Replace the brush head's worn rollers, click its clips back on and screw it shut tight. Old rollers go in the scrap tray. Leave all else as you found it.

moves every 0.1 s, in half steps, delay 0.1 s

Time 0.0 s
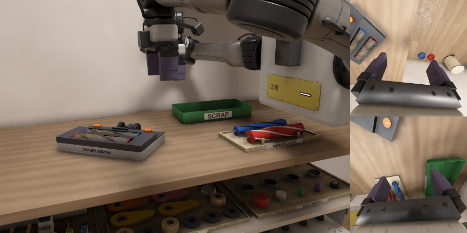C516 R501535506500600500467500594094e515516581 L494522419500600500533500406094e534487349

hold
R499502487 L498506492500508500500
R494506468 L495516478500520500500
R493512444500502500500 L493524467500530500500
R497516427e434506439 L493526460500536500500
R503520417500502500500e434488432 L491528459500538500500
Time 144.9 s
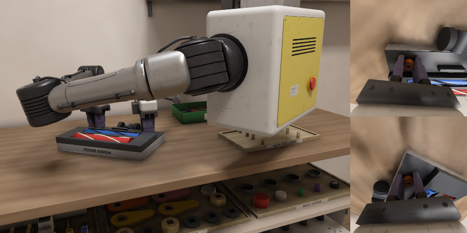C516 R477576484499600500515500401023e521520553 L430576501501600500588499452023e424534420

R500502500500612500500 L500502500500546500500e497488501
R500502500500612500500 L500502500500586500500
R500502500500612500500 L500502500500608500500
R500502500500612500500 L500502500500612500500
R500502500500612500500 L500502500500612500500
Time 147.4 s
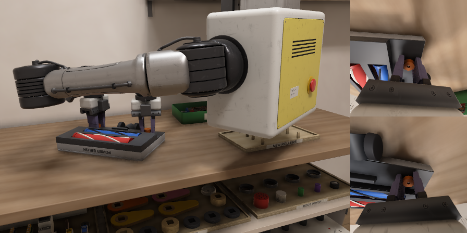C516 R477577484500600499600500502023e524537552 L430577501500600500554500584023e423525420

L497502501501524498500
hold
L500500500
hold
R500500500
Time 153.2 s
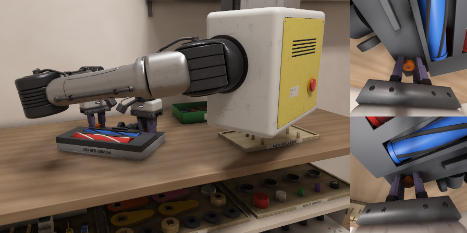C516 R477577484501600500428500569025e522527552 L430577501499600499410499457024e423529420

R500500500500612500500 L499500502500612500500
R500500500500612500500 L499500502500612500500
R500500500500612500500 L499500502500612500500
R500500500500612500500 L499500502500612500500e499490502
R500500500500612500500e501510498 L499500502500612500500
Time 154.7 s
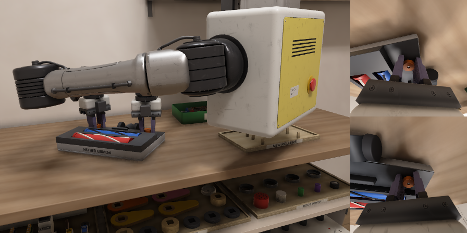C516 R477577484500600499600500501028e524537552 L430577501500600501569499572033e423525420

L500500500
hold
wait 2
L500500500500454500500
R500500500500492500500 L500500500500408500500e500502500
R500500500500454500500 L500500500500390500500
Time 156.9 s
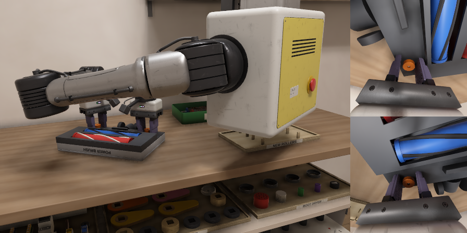C516 R477577484501600500402500521035e521524552 L430577501499600499446499416034e423530420

R500498500500388500500 L500500500501388498500
R500500500500388500500 L500502500501388498500
R500500500499388502500 L500500500500388500500
R500500500499388502500 L500500500500388500500e502506501
R500500500500390500500 L500500500500388500500
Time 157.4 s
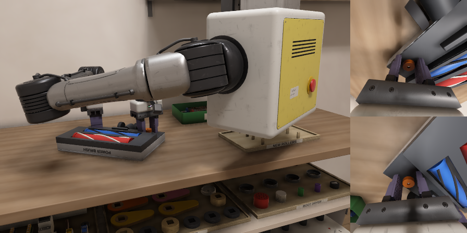C516 R477577484500600500425500434035e521522552 L430577501500600500535499406034e424533420

R500500500500388500500 L500500500500396500500
R500500500500388500500 L500500500500434500500
R500500500500396500500e498488499
R500500500500434500500 L500500500
hold
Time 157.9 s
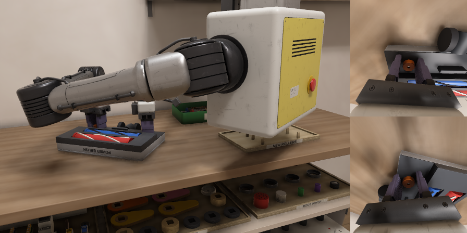C516 R477577484500600500523500403035e521520552 L430577501500600500588500452034e424534420

R500500500500496500500
R500500500500500500465 L500500500500500500466
hold
hold
hold
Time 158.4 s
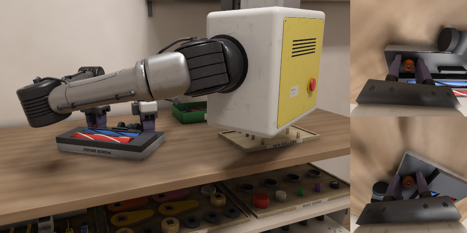C516 R477577484500600500527500404032e521520552 L430577501500600500588500452034e424534420

hold
hold
hold
hold
R500500500500546500500
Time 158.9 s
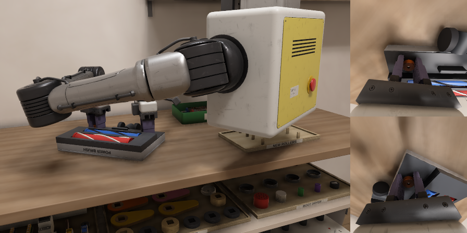C516 R477577484500600500527500404024e521520552 L430577501500600500588500452025e424534420

R500500500500592500500 L500500500500508500500
R500500500500610500500 L500500500500546500500
R500500500500610500500e498502499 L500500500500586500500e497486501
R500500500500612500500 L500500500500606500500
R500500500500612500500 L500500500500612500500
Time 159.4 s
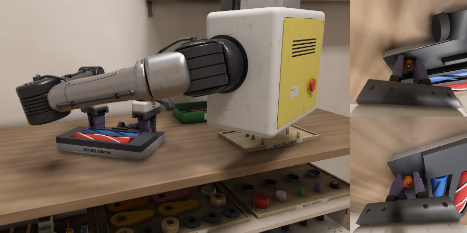C516 R477577484500600500438500422024e521521553 L430577501501600500551499414025e424533420

R500500500500612500500 L500500500500612500500
R500500500500612500500 L500500500500612500500e497484501
R500500500500612500500 L500500500500612500500
R500500500500612500500 L500500500500612500500
R500500500500612500500e498504496 L499500502500612500500
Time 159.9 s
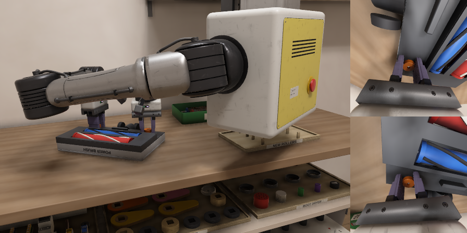C516 R477577484500600500401500514024e522525552 L430577501500600499452499412025e423530420

R500500500500612500500 L499500502502612501500
R500500500500612500500 L499500502502612501500
R500500500500612500500 L499500502500612500500e498488499
R500500500500612500500 L499500502500612500500
R500500500500612500500 L499500502502612501500
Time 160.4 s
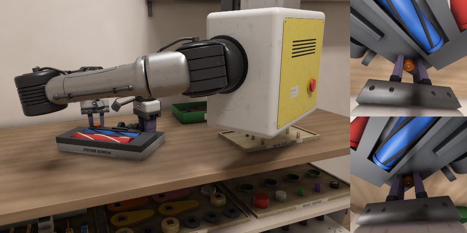C516 R477577484500600500461500592024e522528552 L430577501500600499400500497025e423528420

R500500500500612500500 L499500502502612501500
R500500500500612500500 L499500502502612501500e499490502
R500500500500612500500 L499500502502612501500
R500500500500612500500e503514499 L499500502502612501500
R500500500500612500500 L499500502502612501500
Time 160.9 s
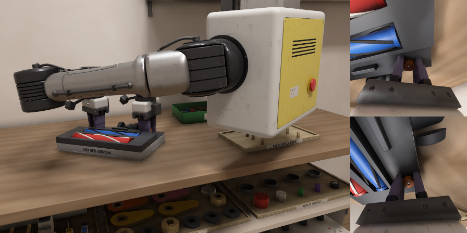C516 R477577484500600500560500580024e523533552 L430577501500600500446500584025e423526420

R500500500500612500500 L499500502502612501500
R500500500500614500500e504516500 L499500502502614501500
R500500500500606500500 L499500502502612501500
R500500500500566500500 L499500502502612501500e499490502
R500500500500524500510 L499500502502604501510
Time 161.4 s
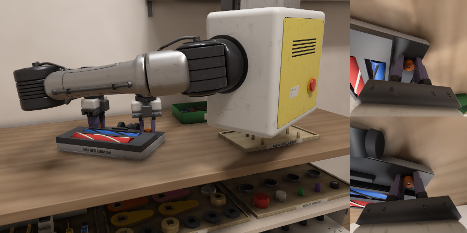C516 R477577484500600500600500503024e523537552 L430577501500600500545500589025e423525420

L499500502503566499500
L499500502503524499500
hold
L500500500500500500500
hold
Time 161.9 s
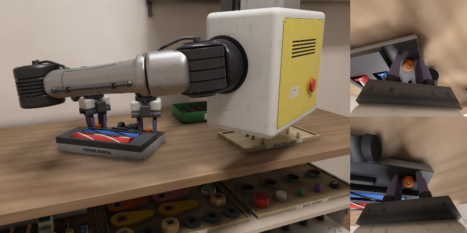C516 R477577484500600500600500501034e523537552 L430577501500600500569500572035e423524420

hold
hold
L500500500500454500500
R500500500500492500500 L499500502500408500500
R500500500500454500500 L500500500500390500500e500500500
R500500500500412500500 L500500500500388500500
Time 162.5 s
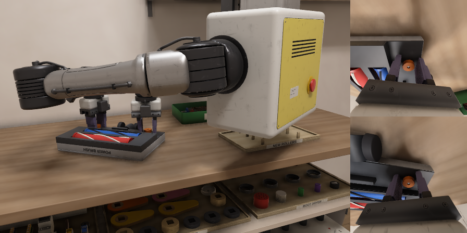C516 R477577484500600500600500508034e523536552 L430577501500600500533500594035e423525420

R500500500500392500500 L500500500500388500500
R500500500500388500500 L500500500500388500500
R500500500500388500500e496478502 L500500500500388500500e501506498
R500500500500388500500 L500500500500388500500
R500500500500388500500 L500500500500388500500
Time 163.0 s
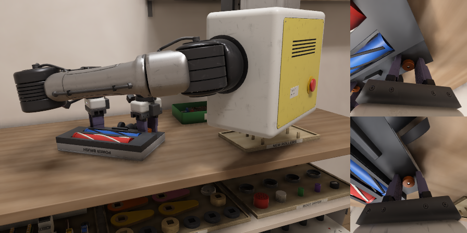C516 R477577484500600500548500588034e522531552 L430577501499600500435499576035e423527420

R500498500500390500500 L500500500500388500500e501502503
R500500500500388500500 L500500500500388500500
R500500500500388500500 L500500500500388500500
R500500500500388500500 L500500500501388498500
R500500500500388500500e496480500 L500500500500388500500e501504498
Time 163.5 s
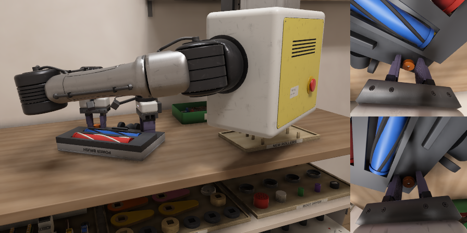C516 R477577484500600500449500586034e522528552 L430577501499600499401499483035e423529420

R500500500500388500500 L500500500500388500500
R499500502501388498500 L500500500500388500500
R500500500500388500500 L500500500500388500500
R501500498500388500500 L501500498500388500500e500502500
R500500500500388500500 L500500500500388500500
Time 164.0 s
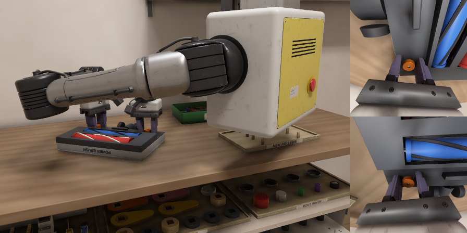C516 R477577484500600500401500511034e521524552 L430577501500600499455499411035e424531420

R499500502500388500500 L500500500500388500500
R500500500500390500500e501484503 L500500500501388498500
R500500500500388500500 L500500500501388498500
R498500499500388500500 L500500500500388500500
R500500500500388500500 L500500500500396500500
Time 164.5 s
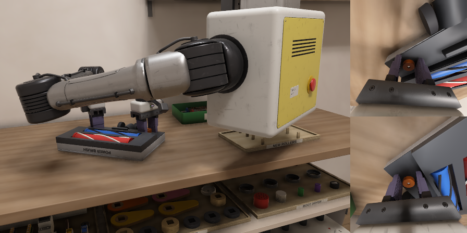C516 R477577484500600500449500414034e521521552 L430577501501600500562499422035e424534420

R500498500500388500500 L500500500500436500500e500502500
R500500500500396500500 L500502500500476500500
R500500500500434500500
hold
hold
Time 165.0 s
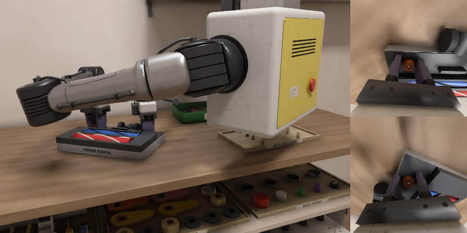C516 R477577484500600500527500404034e521520552 L430577501501600500588499452035e424534420

R500500500499500502466 L500500500500500500465
hold
R500500500500500500500
hold
hold
